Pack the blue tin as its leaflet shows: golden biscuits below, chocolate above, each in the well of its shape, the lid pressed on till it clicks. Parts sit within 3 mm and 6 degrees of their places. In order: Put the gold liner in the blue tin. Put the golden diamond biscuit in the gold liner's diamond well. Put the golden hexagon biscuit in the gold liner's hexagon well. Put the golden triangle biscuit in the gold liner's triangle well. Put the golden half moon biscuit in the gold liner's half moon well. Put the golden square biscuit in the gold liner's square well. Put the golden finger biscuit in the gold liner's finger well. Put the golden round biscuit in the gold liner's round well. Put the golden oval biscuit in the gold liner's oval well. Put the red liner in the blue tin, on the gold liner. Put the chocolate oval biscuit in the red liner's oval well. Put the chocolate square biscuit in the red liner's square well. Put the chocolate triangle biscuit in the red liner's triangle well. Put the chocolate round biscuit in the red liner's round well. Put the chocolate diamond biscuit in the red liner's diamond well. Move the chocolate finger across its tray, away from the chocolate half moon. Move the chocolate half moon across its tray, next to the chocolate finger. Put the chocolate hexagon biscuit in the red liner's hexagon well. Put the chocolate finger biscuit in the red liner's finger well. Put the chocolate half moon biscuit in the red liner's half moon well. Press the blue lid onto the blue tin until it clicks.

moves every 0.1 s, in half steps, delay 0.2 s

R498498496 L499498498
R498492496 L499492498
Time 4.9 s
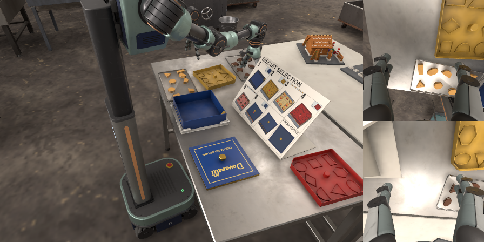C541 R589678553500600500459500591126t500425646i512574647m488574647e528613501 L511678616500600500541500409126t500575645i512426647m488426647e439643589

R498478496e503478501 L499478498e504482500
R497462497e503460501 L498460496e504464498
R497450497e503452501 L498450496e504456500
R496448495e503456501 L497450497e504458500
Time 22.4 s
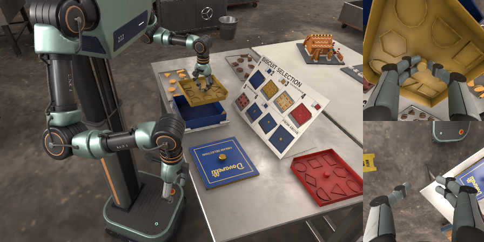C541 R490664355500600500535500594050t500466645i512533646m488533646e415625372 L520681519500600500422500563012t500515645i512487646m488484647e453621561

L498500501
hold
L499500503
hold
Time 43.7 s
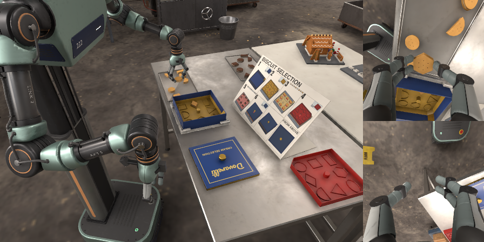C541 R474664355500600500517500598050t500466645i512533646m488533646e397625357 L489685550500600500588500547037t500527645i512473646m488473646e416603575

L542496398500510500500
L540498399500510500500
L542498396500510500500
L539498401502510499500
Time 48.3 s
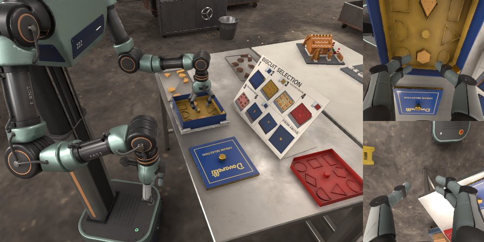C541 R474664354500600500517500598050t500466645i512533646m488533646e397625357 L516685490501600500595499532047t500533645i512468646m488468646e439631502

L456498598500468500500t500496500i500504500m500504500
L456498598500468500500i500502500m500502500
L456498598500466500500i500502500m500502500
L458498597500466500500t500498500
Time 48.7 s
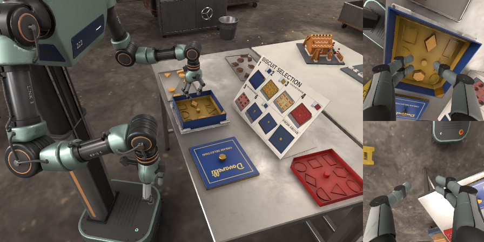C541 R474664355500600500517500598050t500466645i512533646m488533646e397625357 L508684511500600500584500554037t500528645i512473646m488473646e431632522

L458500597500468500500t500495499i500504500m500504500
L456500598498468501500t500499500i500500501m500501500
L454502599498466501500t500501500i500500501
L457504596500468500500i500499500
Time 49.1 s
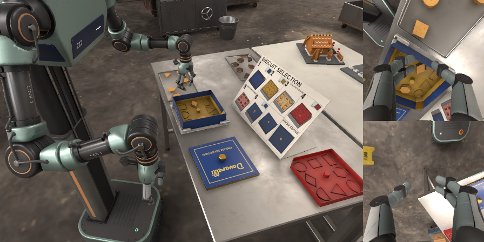C541 R474664354500600500517500598050t500466645i512533646m488533646e397625357 L498684532501600500568500573031t500524645i512476646m488476646e422625548

L457510596500468500500
L458516593500468500500
L457522596500468500500
L457524596500468500500
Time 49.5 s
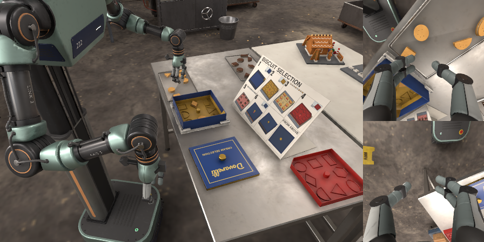C541 R474664355500600500517500598050t500466645i512533646m488533646e397625357 L489686553500600500548500587033t500526645i512475646m488475646e416607572

L458524593500468500500
L458520593500470500500
L455516596500468500500
L457510594502468499500
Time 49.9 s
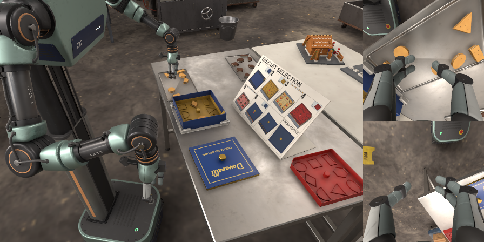C541 R474664355500600500517500598050t500466645i512533646m488533646e397625357 L481691573500600500526500597034t500526645i512475646m488475646e416589583

L462506585502472499500
L465508573500476500500
L475512554500482500500
L484514530500488500500
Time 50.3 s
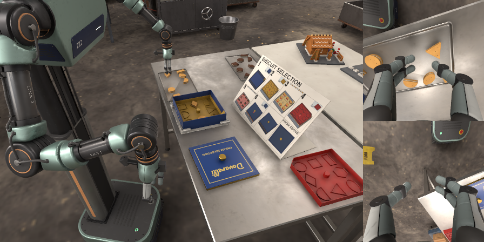C541 R474664355500600500517500598050t500466645i512533646m488533646e397625357 L472694593500600500504500600034t500526645i512475646m488475646e418578588

L490510513
hold
hold
hold
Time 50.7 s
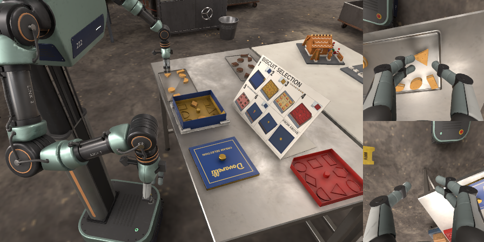C541 R474664355500600500517500598050t500466645i512533646m488533646e397625357 L469697599500600499496501600034t500526645i512475646m488475646e416580587

hold
hold
L497498497
hold
hold
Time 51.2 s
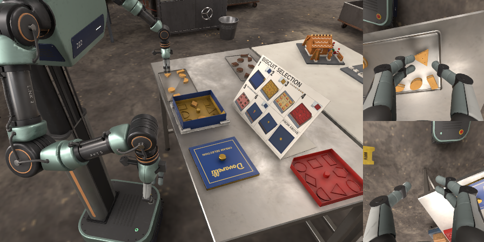C541 R474664355500600500517500598050t500466645i512533646m488533646e397625357 L469697599500600500496500600034t500526645i512475646m488475646e416581587

hold
L497514497
L497530497
L497532497
L497524497
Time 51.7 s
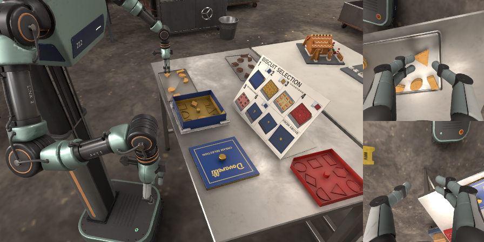C541 R474664355500600500517500598050t500466645i512533646m488533646e397625357 L469698599500600500496500600034t500526645i512475646m488475646e415583586

L497516497
L499510498
L499504498
hold
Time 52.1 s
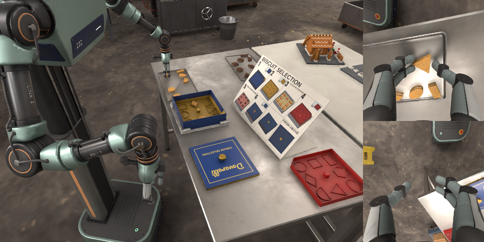C541 R474664355500600500517500598050t500466645i512533646m488533646e397625357 L469704598500600500496500600034t500526645i512475646m488475646e413591582

hold
Lt500497500i500503500m500503500
Lt500490500i500510500m500510500
Lt500498500i500502500m500502500
Lt500495499i500504499m500504499
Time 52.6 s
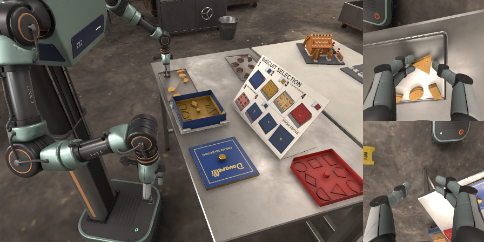C541 R474664355500600500517500598050t500466645i512533646m488533646e397625357 L469705598500600500496500600033t500525645i512475646m488476646e413593581

hold
Lt500494498i500504499m500504499
Lt500495499
L497494499m500504499
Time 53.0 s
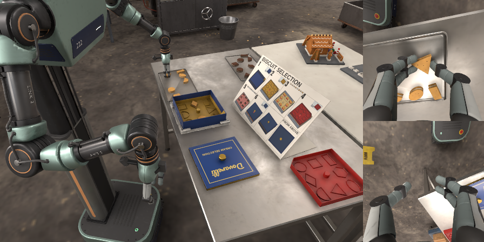C541 R474664355500600500517500598050t500466645i512533646m488533646e397625357 L469705598500600500496500600024t500521645i512480646m488480646e413593581

L497486499
L500466500
L505450491
L520450464500502500500
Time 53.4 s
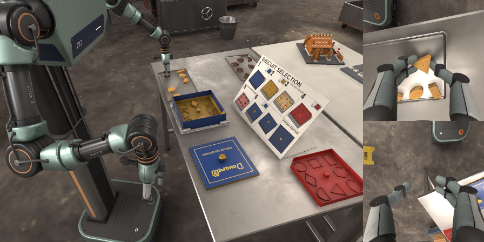C541 R474664355500600500517500598050t500466645i512533646m488533646e397625357 L469704598500600500496500600023t500520645i512480646m488480646e413591582

L537460437500506500500
L549472419500508500500
L553482413500508500500
L555484412500508500500
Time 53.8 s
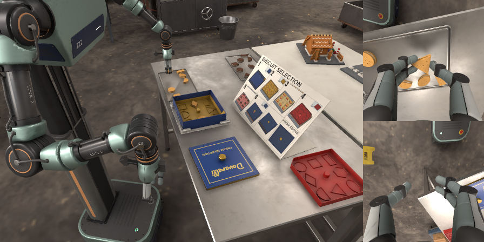C541 R474664355500600500517500598050t500466645i512533646m488533646e397625357 L474694591500600500498500600022t500520645i512480646m488480646e417580587

L555480412500508500500
L554474411500508500500
L555472412500508500500
L555474412500508500500
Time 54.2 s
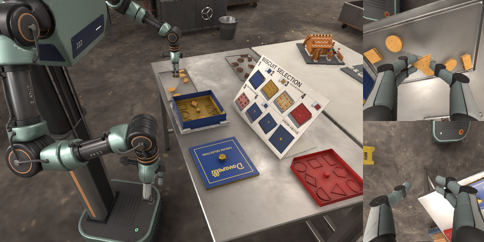C541 R474664355500600500517500598050t500466645i512533646m488533646e397625357 L486691572500600500504500600022t500520645i512480646m488480646e417593581

L555476412500508500500
L556480410500508500500
L554486411500508500500
L555492408500508500500
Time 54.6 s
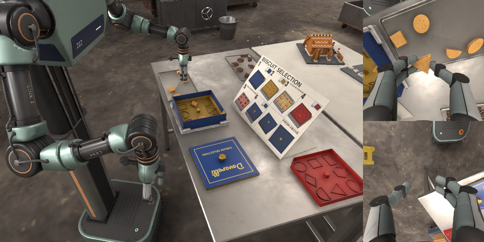C541 R474664355500600500517500598050t500466645i512533646m488533646e397625357 L498685553500600500510500599022t500520645i512480646m488480646e422610568

L556496410499508498500
L556498410499508498500
L555500412500508500500
L556500410500508500500
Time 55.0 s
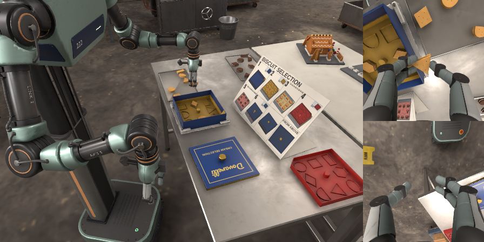C541 R474664354500600500517500598050t500466645i512533646m488533646e397625357 L511684534500600500516500599022t500520645i512480646m488480646e432624547

L555500412500508500500
L548506422500508500500
L539516436501506497500
L523536462
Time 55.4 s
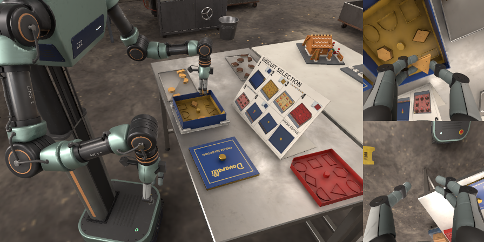C541 R474664354500600500517500598050t500466645i512533646m488533646e397625357 L524684514499600500522500597022t500520645i512480646m488480646e445628525

L508554484
L501554497
L499540503
L497522503
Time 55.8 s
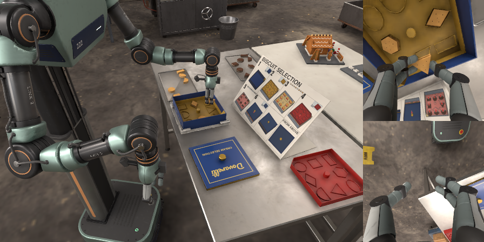C541 R474664354500600500517500598050t500466645i512533646m488533646e397625357 L530692505500600500525500597022t500520645i512480646m488480646e451627515

hold
hold
hold
L498498501
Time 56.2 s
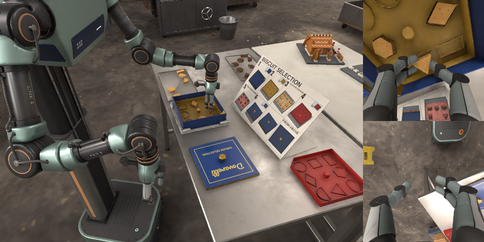C541 R474664354500600500517500598050t500466645i512533646m488533646e397625357 L530698505500600500525500597022t500520645i512480646m488480646e451626514

hold
L498504501
L499516503500496500500
L500522504498494501500
L499520503
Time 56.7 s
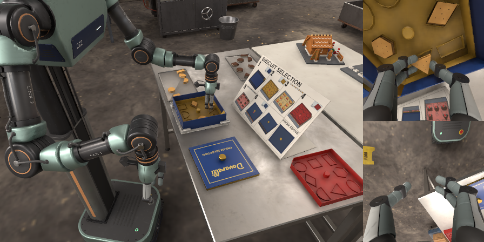C541 R474664354500600500517500598050t500466645i512533646m488533646e397625357 L530699505500600500525500597022t500520645i512480646m488480646e451626514

L499512503500498500500
L498506501
Lt500498499i500501500m500502500
Lt500499500i500499500m500499500
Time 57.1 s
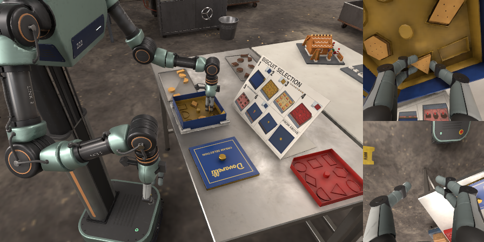C541 R474664354500600500517500598050t500466645i512533646m488533646e397625357 L530702505500600500522500598022t500520645i512481646m488481646e453626514

Lt500501500i500498500m500498500
Lt500503500i500496500m500496500
Lt500504500i500495501m500495501
Lt500507500i500492501m500492501
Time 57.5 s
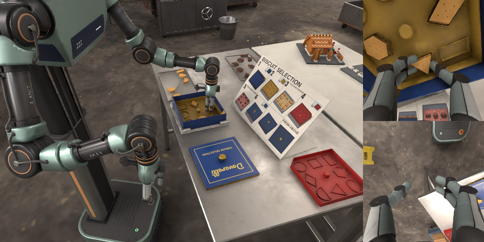C541 R474664354500600500517500598050t500466645i512533646m488533646e397625357 L530702505500600500522500598024t500521645i512480645m488480645e453626514

Li500491501m500491501
Li500490501m500490501
Lt500502500i500491502m500497501
L498500501i500498501m500501500
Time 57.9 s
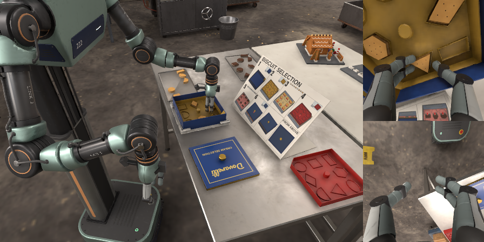C541 R474664354500600500517500598050t500466645i512533646m488533646e397625357 L530703505500600500522500598037t500528645i512474646m488473646e453626514

L498484501i500502500m500502500
L498456501
L497432503
L496418506
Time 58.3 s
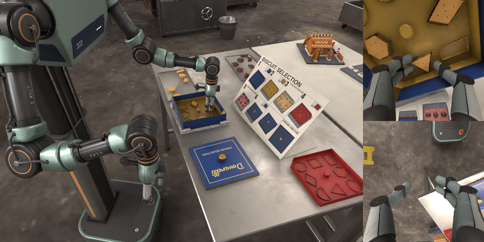C541 R474664354500600500517500598050t500466645i512533646m488533646e397625357 L530701505500600500522500598041t500529645i512470647m488472647e453626514

L487428525i500501500
L472454559501498502500
L462478587t500509500i500492500m500492500
L456490598t500511500i500490500m500490500
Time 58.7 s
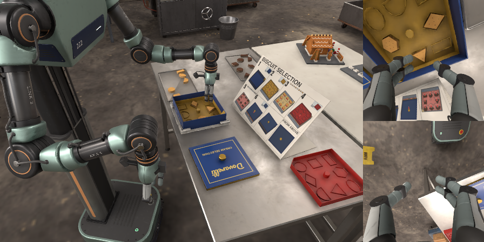C541 R474664354500600500517500598050t500466645i512533646m488533646e397625357 L528685509500600500522500598040t500529645i512472647m488472647e450627518

L456496603t500509500
L456498603500498500500
L456500603
L455500601
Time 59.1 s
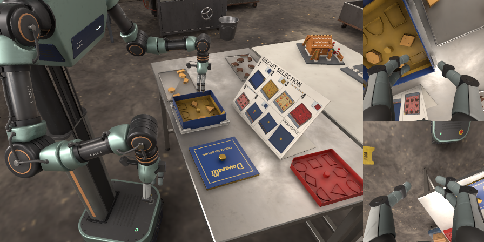C541 R474664355500600500517500598050t500466645i512533646m488533646e397625357 L519684530500600500521500598059t500539645i512463647m488463647e441626537

L455504601
L454510599500498500500
L454518599
L457524596499498498500
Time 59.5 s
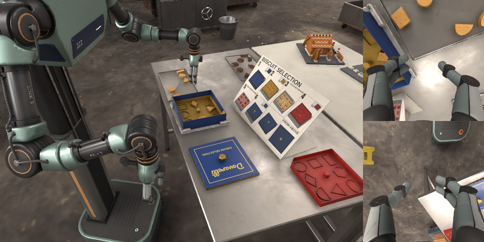C541 R474664354500600500517500598050t500466645i512533646m488533646e397625357 L510685552500600501520500598060t500539645i512462647m488462646e432617558

L461530588
L465532577
L472532559
L481530538
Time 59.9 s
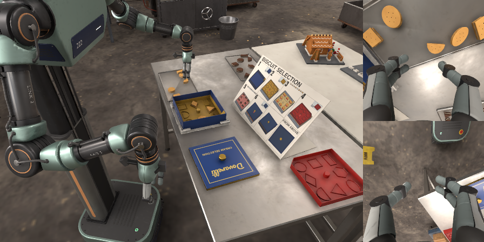C541 R474664355500600500517500598050t500466645i512533646m488533646e397625357 L501691573500600500519500598060t500539645i512462647m488462646e426607571

L490522517
hold
L497500499
hold
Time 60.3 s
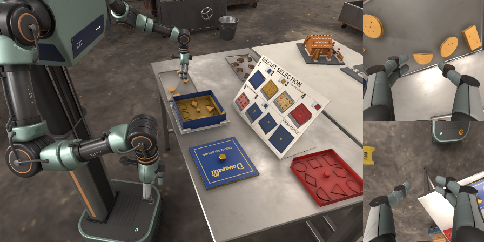C541 R474664355500600500517500598050t500466645i512533646m488533646e397625357 L498697580500600500519500598060t500539645i512462647m488462646e425606572

hold
L497514499500498500500
L497532499
L497532497
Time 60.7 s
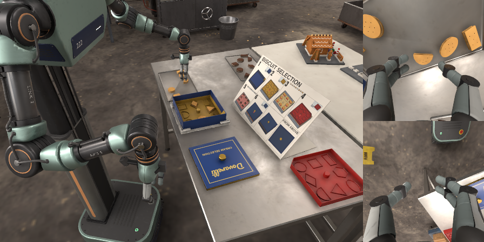C541 R474664355500600500517500598050t500466645i512533646m488533646e397625357 L498697580500600500519500598060t500539645i512462647m488462646e425606571

L497524499
L497516499
L497510499
hold
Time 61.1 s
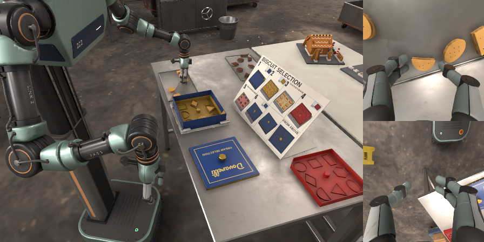C541 R474664355500600500517500598050t500466645i512533646m488533646e397625357 L498704580500600500518500598060t500539645i512462647m488462646e427610567

hold
Lt500496500i500504500m500504500
Lt500488500i500512500m500512500
Lt500488500m500512500
Lt500488500i500512500m500512500
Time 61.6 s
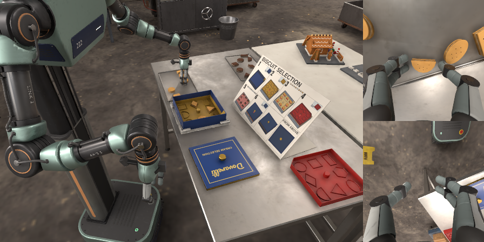C541 R474664355500600500517500598050t500466645i512533646m488533646e397625357 L498705580500600500518500598059t500539645i512462646m488462646e427611566

Lt500499500i500501500m500499500
Lt500497499i500504499m500499500
Lt500496498m500500499
Lt500493498i500507499m500504499
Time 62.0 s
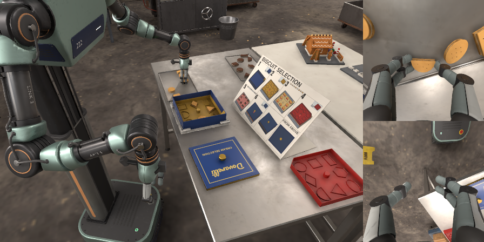C541 R474664354500600500517500598050t500466645i512533646m488533646e397625357 L498705580500600500518500598043t500531646i512469647m488472647e427611566

hold
L498496501i500508499
L498488501
L499468498
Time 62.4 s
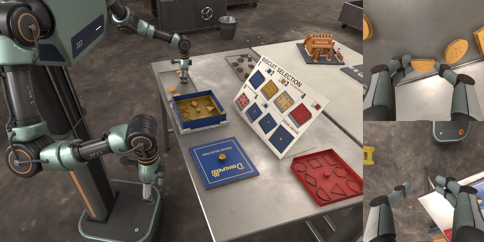C541 R474664354500600500517500598050t500466645i512533646m488533646e397625357 L498705580500600500518500598041t500529645i512469647m488473646e427611566

L499448492500498500500
L497440471500496500500
L496440443500492500500
L498448421500488500500
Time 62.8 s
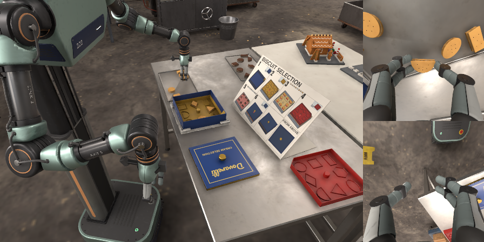C541 R474664355500600500517500598050t500466645i512533646m488533646e397625357 L498697578500600500517500599041t500529645i512469647m488473646e425608570

L499458408498486501500
L498468401498484501500
L497476399500484500500
L498482395500484500500
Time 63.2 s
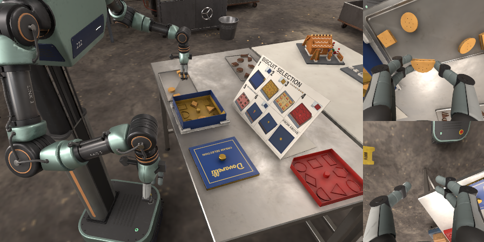C541 R474664355500600500517500598050t500466645i512533646m488533646e397625357 L498687561500600500508500600041t500529645i512469647m488473646e422605572

L496488396498484501500
L498492395498484501500
L498498395500484500500
L497498393500484500500
